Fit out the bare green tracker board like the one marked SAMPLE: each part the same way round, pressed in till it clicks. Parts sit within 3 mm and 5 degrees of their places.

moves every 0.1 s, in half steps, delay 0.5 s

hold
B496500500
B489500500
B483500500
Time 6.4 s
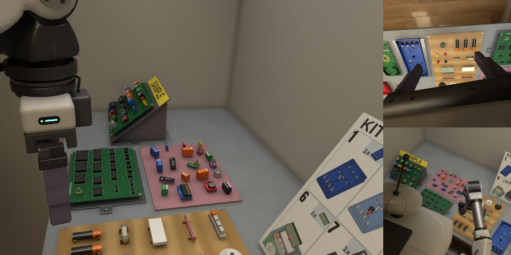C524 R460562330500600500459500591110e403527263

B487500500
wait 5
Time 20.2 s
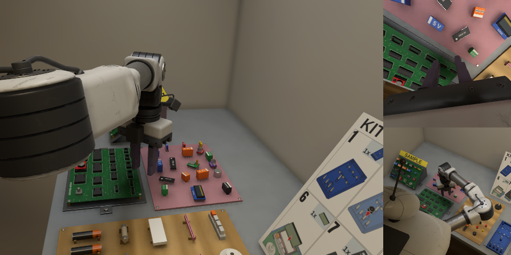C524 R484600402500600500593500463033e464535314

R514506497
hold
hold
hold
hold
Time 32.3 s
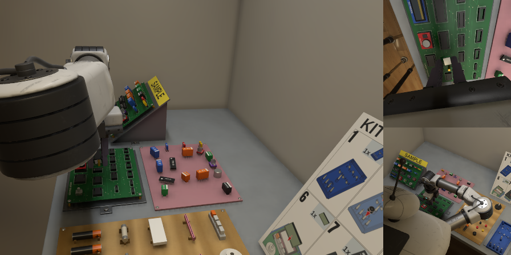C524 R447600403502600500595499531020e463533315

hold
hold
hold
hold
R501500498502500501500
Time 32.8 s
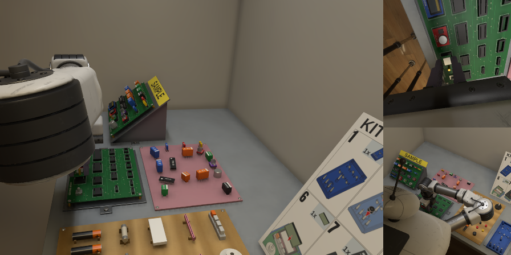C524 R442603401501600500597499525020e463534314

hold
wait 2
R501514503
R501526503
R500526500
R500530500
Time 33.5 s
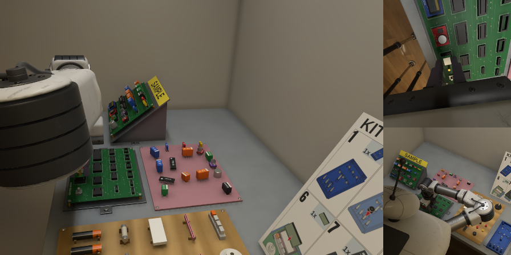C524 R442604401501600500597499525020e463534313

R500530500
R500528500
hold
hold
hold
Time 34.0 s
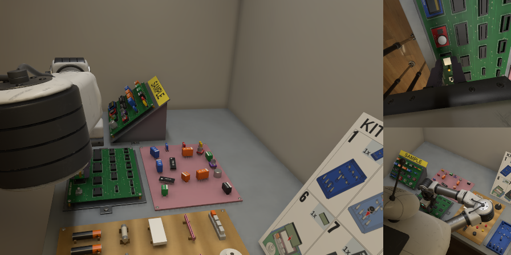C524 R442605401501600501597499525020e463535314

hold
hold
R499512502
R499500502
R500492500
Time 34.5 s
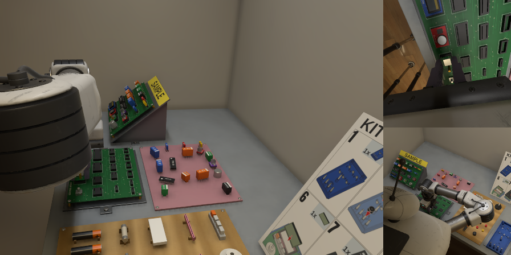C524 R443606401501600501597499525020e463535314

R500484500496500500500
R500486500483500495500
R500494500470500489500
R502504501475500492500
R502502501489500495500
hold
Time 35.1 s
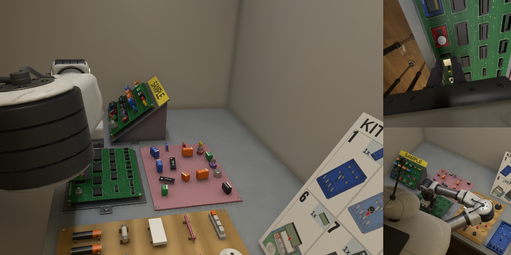C524 R443605401500600499597500525020e463534314

hold
hold
hold
hold
R500502500
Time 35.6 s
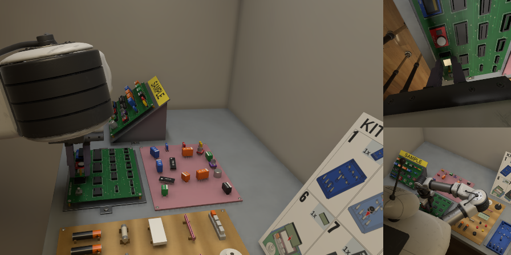C524 R443604401506599485597498525020e466528325

hold
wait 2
R498514499
R498526499
R500530500
R500530500
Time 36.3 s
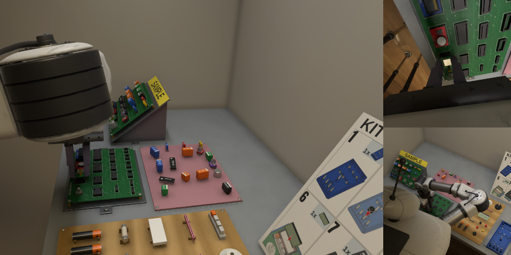C524 R443604401506599485597498525020e466529325

R500532500
hold
hold
R500520500
R500510500500500500510
R500508500500500500506
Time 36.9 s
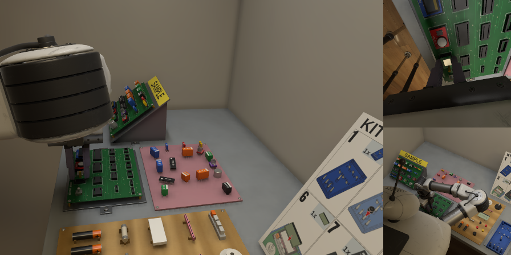C524 R442605401506599485597498525020e466529326

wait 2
R500502500
R500486500
R500476500
R500474500
R500478500504500502500
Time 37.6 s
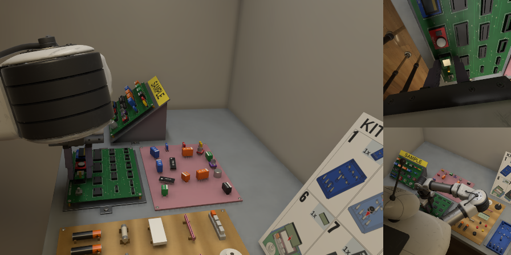C524 R442606401505599485597499525029e466530326

R501486507517500507500e495520455
R500496511530500511474
R501500507525500508500
R501500503512500503500
hold
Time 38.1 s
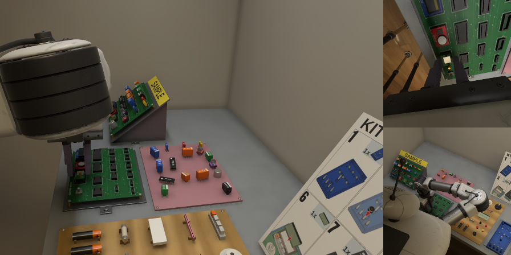C524 R442602401506599485597498525026e465527324

hold
hold
hold
hold
R500502500
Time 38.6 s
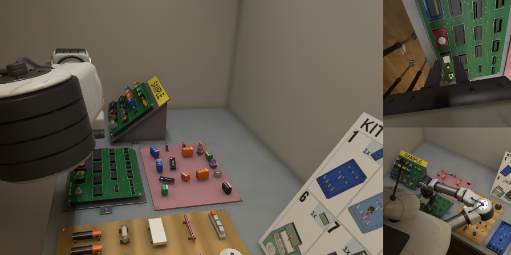C524 R443601402501600501597499525020e463533314

R500508500
R498514499
R498518499
R500520500
R499520502
R500526500
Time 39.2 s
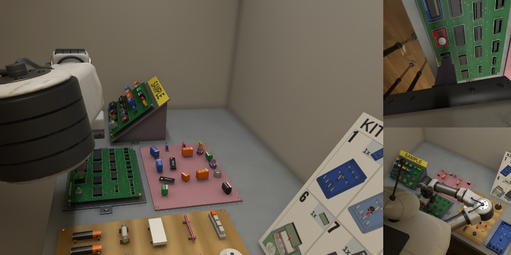C524 R443601402501600501597499525000e463533315

R500530500
R500528500
R500530500499500502500
hold
hold
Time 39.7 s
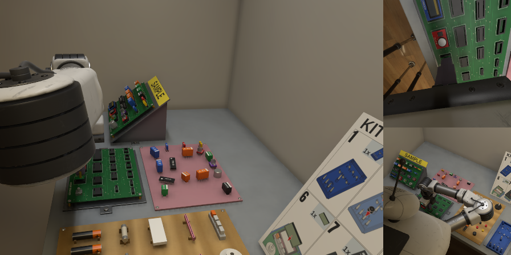C524 R443604402501600501597499525000e464534315

R500512500
R500494500
R500476500
R502460501
R520468504
R546484509500500500527
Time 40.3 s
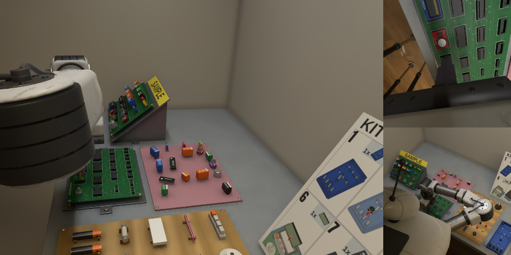C524 R443604402501600501597499525000e464535315

R585494519
R617498526
R634500528
R638502528
R638500528
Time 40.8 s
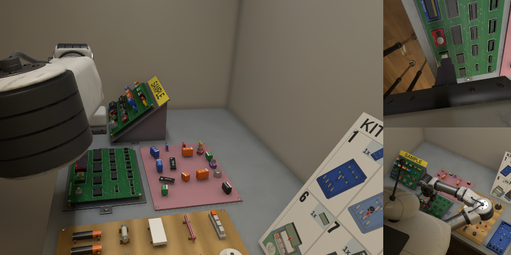C524 R447598403501600501597499525000e463532314

R638500528
R638500528
R637502530
R637506530
R632512527
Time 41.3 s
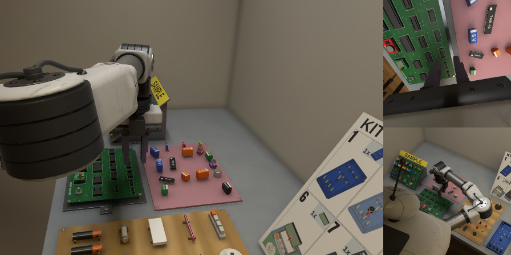C524 R479597409500600501597500525027e466535320

R600524520
R562532513499500497500
R529524508
hold
hold
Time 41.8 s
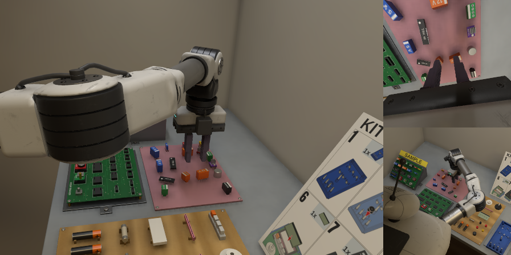C524 R514598416500600501597500525027e470540337

hold
hold
hold
hold
R500498500
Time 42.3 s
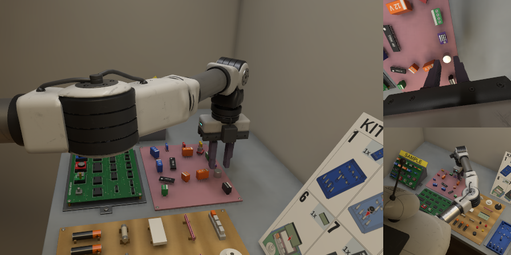C524 R522602418501600500597499525027e471543343

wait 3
R500510500
R501522498501500503500
R501530498
R500528500
R499520502
R499512502
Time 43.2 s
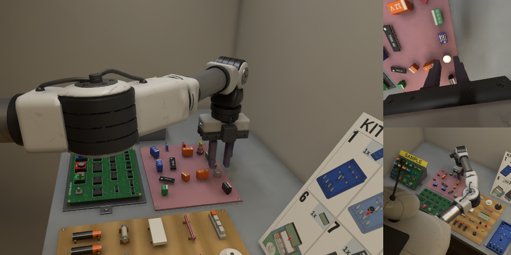C524 R522602418501600500597499525027e471543343

R500504500
hold
R501500498500500500473
hold
R500500500
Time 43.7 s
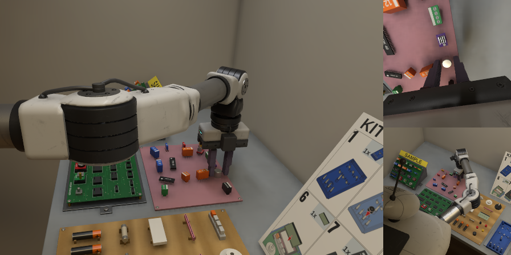C524 R522608418500600501597500525027e471546343

hold
hold
hold
hold
hold
R500482500
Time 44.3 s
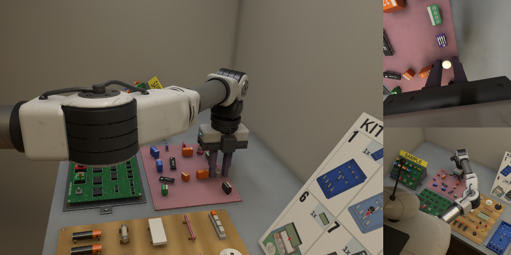C524 R522609417500600501597500525019e471546343

R500464500
R500452500
R496456498
R480470491
R457486484
R420494468
R388496457
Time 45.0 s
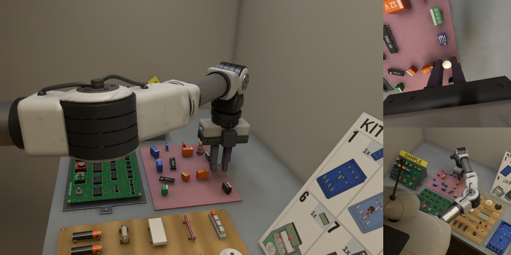C524 R522603418500600501597500525018e471543343

R371498450e480490403
R367498450e477490415
R367500450e474490417
R367500450e473488430
R367500450e472488434
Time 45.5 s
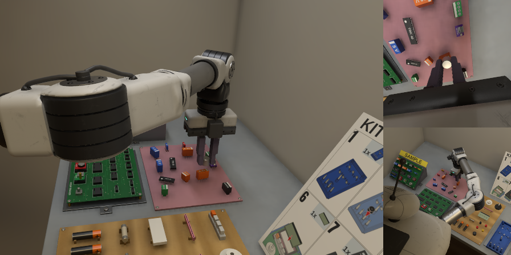C524 R507598412501600501597499525018e469539330

R367500450e471488440
R369502451e472490447
R374504453e476492455
R403508463
R438512476500500500500
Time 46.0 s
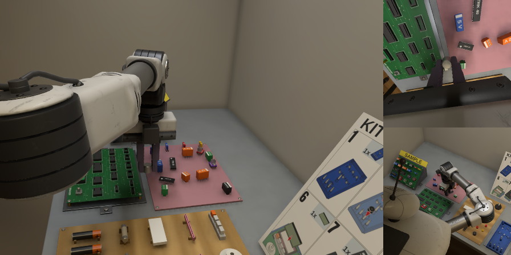C524 R473599400501600501597499525018e462536310

R473516487
R492514492
R502508496
hold
hold
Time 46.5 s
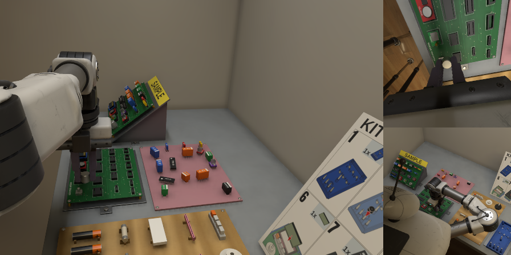C524 R447600390501600501597499525018e456534300

hold
hold
R501502498
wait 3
R500504500
R498510499
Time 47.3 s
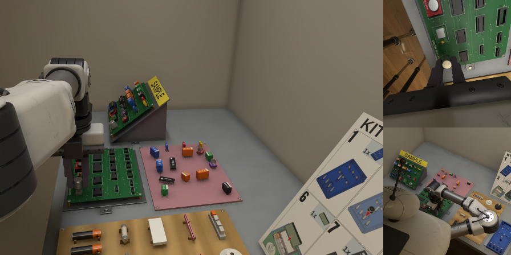C524 R446602389500600501597499525018e456535299

hold
hold
R500504500499500502500
hold
hold
R500508500
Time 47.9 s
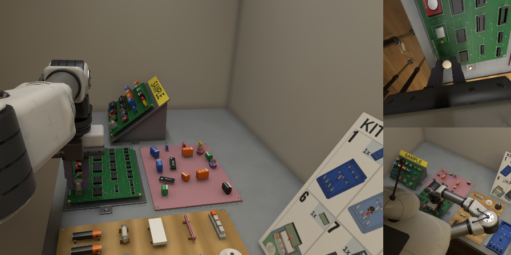C524 R446603388501600501597499525018e456535299

R500516500
R500518500
R500520500
R500522500
hold
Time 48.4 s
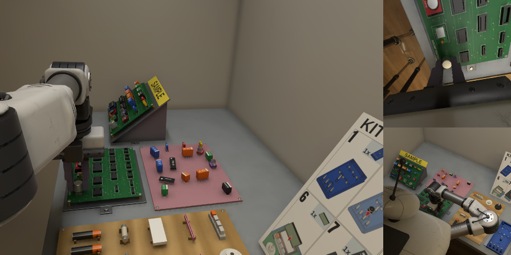C524 R446604388500600500597500525018e456536299

hold
R499514502
R499508502
R500502500
R500498500
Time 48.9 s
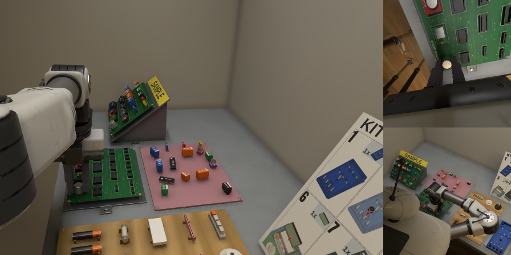C524 R446605388500600501597500525018e456536299

hold
hold
R499496502500500500510
R499496502500500500507
hold
hold
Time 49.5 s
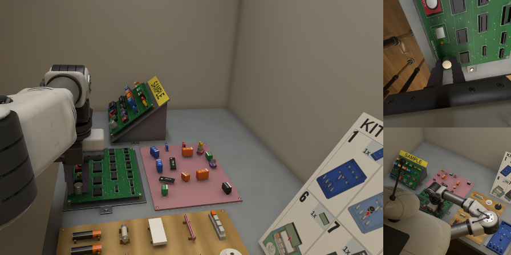C524 R446605388500600500597500525018e456536299

R500498500
R501482498
R504466502
R515468511
R534484527500502500500
R563494552500506500497
R585498571500508500500
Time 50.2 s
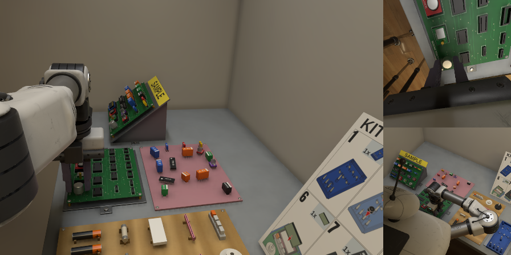C524 R446604388500600500597500525025e456535299

R597500580500508500500
R600500581500508500500
R599500583501510498500
R599502583501510498500
R601504584501508498500
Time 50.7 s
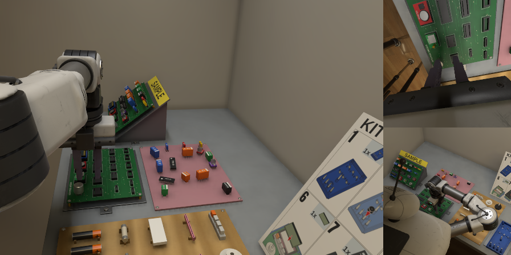C524 R455599396500600500598500522025e460533307

R597508578501508498500
R573518559501506498500
R545524536501504498500
R521518517
R508508506
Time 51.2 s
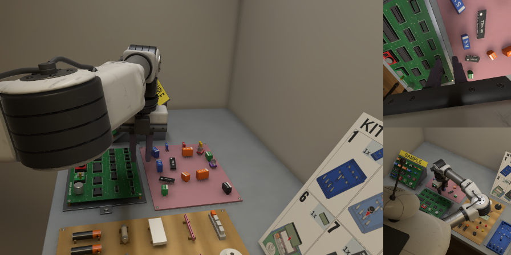C524 R480598416499600500599501514022e468536329

hold
hold
hold
R498510499500502500500
R498520499
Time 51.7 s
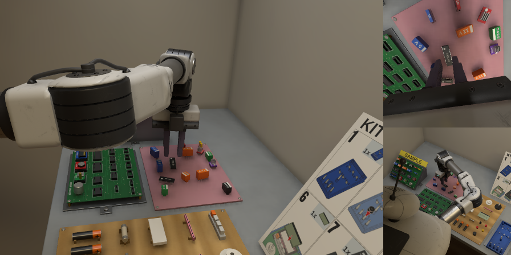C524 R494602427500600501599500511022e470539340

R498528499
R500526500
R500518500
R500510500
hold
hold
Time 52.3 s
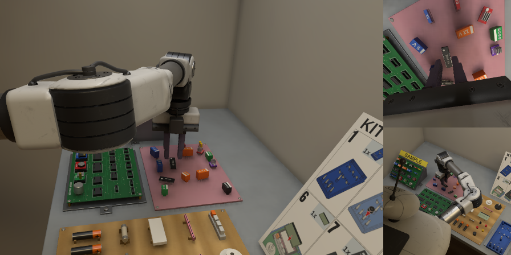C524 R494605427500600501600500510022e470541340

R500500500500500500478
hold
hold
hold
hold
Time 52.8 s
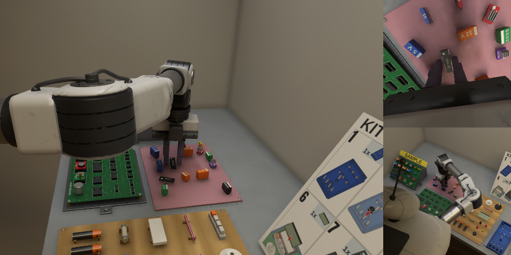C524 R494608427500600501600500510022e470542340

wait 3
R500482500
R500464500
R502454501
R498456499
R480470500500498500500
R457484499500496500500
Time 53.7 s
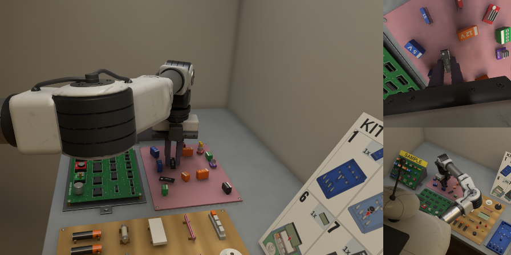C524 R494607427500600501600500510015e470541340

R419494501500492500500
R391496502500490500500e498496488
R373498503499488502500
R371500502499488502500
R371504502499488502500
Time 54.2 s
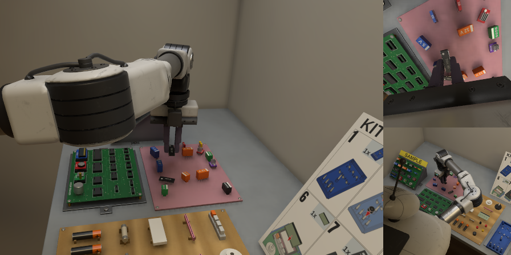C524 R490598427500600501599500511015e470536339

R376508502500490500500
R406516502499492502500
R441522501
R474518500499498502500
R491510501
